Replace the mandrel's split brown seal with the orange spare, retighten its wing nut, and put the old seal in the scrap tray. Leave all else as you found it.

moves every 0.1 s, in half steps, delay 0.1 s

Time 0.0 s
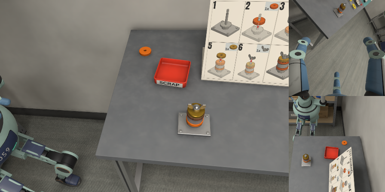C550 R404597320577564500518479404142t500418647i571541647m429541647e318530391

hold
B504501502
B513505507
B526511513
B539516518
B549521523
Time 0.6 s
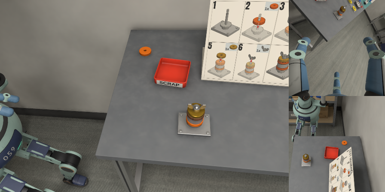C550 R412597322577564502520479404142t500418647i571541647m429541647e323530392

B553523526
B555524528
B554523527
B550521525
B542517521
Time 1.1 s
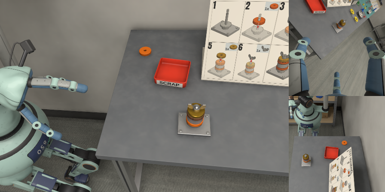C550 R448597334576564510529479407142t500418647i571541647m429541647e350530394

B531513515
B518507509
hold
hold
hold
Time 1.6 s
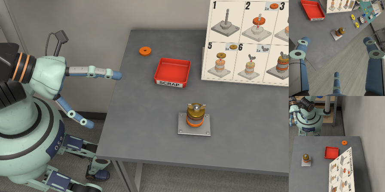C550 R461597340576564513533479408142t500418647i571541647m429541647e364530397

hold
hold
hold
hold
R520504503486490504500t500508500i493496500m507496500
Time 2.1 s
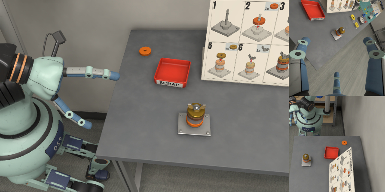C550 R460597340576564513533479408142t500418647i571541647m429541647e364530396

R540510505472478511500t500512500i490494500m510494500
R560514506462464515500t500511500i490494500m510494500
R572516510455456518500t500502501i497499501m503499501
R578516511453452520500t500510502i486492503m514492503
R578516511457448519500t500499499i498499499m502499499
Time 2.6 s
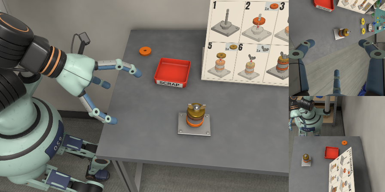C550 R474601341563577511561460432125t500429648i561535648m439535647e365525381

R578518511459446521500t500500499i500500499
R580520511461444521500t500498499i503501499m498501499
R578518511465442521500t500513501i486492501m514492501
R576518511469442523500t500501500i501501500m499500500
R576520511473442523500t500499499i503502499m496502499
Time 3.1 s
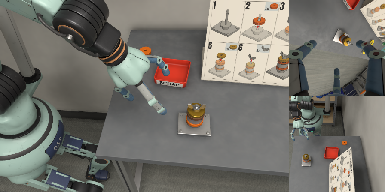C550 R494606344540591507591461489105t500437648i552530648m449530648e388524363

R578522511475438523500i509505498
R578524511477436523500
R576526509481438523500
R576536509485436525500
R574546510489440524500
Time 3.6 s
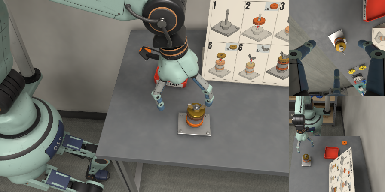C550 R515612346515599503586486549119t500433647i559534647m442534647e419534358

R558544508493452520500
R540538507494464514500
R522522503498480506500
hold
hold
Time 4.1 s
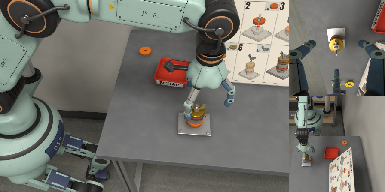C550 R526621348500600500565500576119t500433647i559534647m441534647e441550357

R500500500
hold
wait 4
R509500528
R518498557
R525500579
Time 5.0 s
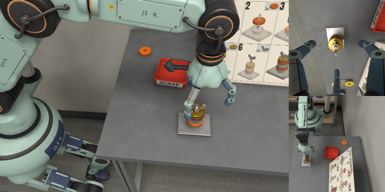C550 R527621350500600500566499576119t500433647i559534647m441534647e441551358

R527506583
R518528553
R507546524500500500500
R500542504
R500528500
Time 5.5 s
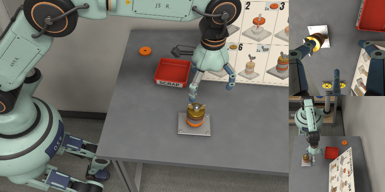C550 R532626365500600500566500575119t500433647i559534647m441534647e446555364

R500514498
hold
hold
R488498494t500499500
R478490487
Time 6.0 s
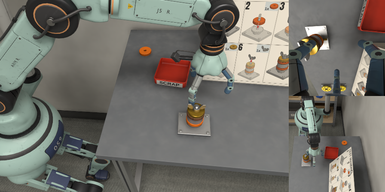C550 R532629365500600499566501576119t500432646i559534647m441534647e447556364

R479490469
R491494456
R510500452
R529500459
R543502477
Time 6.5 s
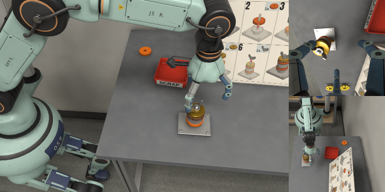C550 R529628357500600500566500575119t500433647i559534647m441534647e444553360

R550502496
R545502521
R533502539
R514500550
R494500548t500503501
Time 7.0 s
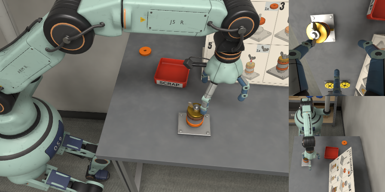C550 R540628358500600500566500575122t500429646i559534647m441534647e454565361

R475498541t500504501
R459498527t500504501
R450498508t500503501
R451498486
R465500465
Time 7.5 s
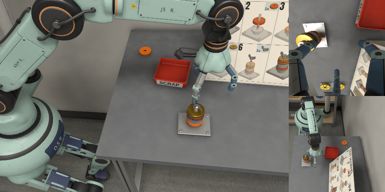C550 R533628366500600500565500576118t500434647i559534647m441534647e447556364

R482500453t500498500
R504500450t500496499
R522500453
R539502471t500496499
R550502490t500497499
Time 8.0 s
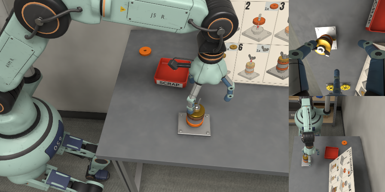C550 R529627357500600500566500575118t500435647i559534647m441534647e445554360

R547502514
R537502533
R520500545t500502500
R502500550t500503501
R479500545t500504501
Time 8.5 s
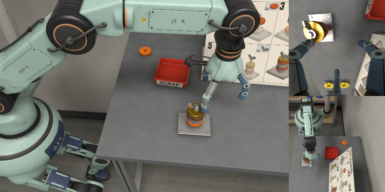C550 R540628360500600500566500575122t500428646i559534647m441534647e454566362

R463498533t500505501
R452498514t500504501
R450498492t500502500
R461498469
R477500455t500498500
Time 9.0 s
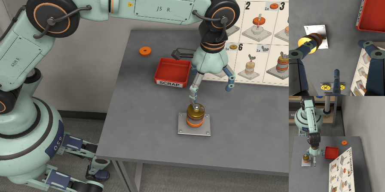C550 R531628366500600500565500576118t500435647i559534647m441534647e446555364

R496500450
R516500453t500496499
R535500467t500496499
R547502482t500496499
R548502506
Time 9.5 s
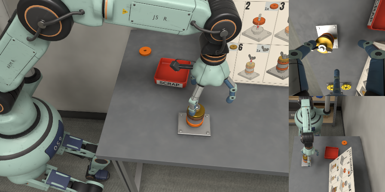C550 R532627355500600500566500575119t500432646i559534647m441534647e446556359

R541502527
R525502543
R508502550t500503501
R486500549t500504501
R467498539t500505501
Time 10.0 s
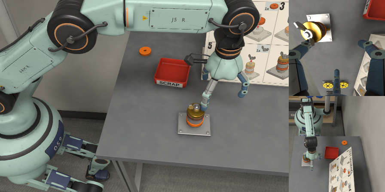C550 R540628360500600500566500575122t500428646i559534647m441534647e454566362

R455498520t500505501
R450498498
R457500475
R469500461
R490500452t500498499
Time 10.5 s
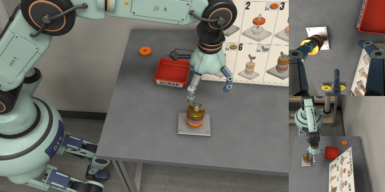C550 R530628364500600500565500576117t500435647i559534647m441534647e445553363

R510500452t500497499
R531502461t500496499
R545502477t500496500
R548502500t500497500
R545502521
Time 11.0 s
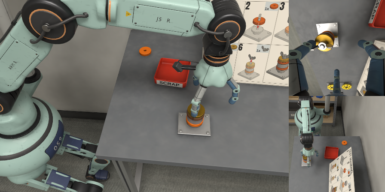C550 R534628354500600500566500575120t500431646i559534647m441534647e448558359

R531502539t500501500
R516500548
R492500548t500504501
R473500543t500505501
R457498525t500505501
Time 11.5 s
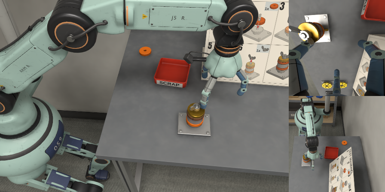C550 R540628363500600500565500576122t500428646i559534647m441534647e453564363

R450498506t500504501
R453500482
R463500465
R484500452t500498499
R502500450t500496499
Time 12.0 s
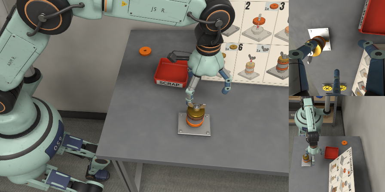C550 R529628364500600500565500576117t500436648i559534647m441534647e443552363

R509500456
R505500462
R487500466
R469500467
R471498477
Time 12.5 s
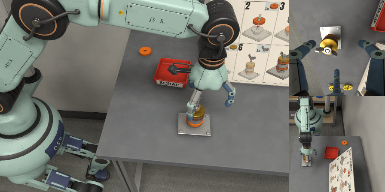C550 R528628351500600500566500575119t500432647i559534647m441534647e443552358

R482498487
R492500492
R496500496
hold
hold
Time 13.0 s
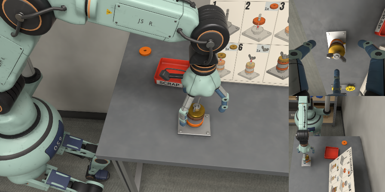C550 R523628348500600500566500575119t500432647i559534647m441534647e439549357

hold
R500500500500512500500t500513500i490494500m510494500
R500502500500524500500
R500502500500530500500i490494500m510494500
R500500500500530500500t500505500i490494500m510494500
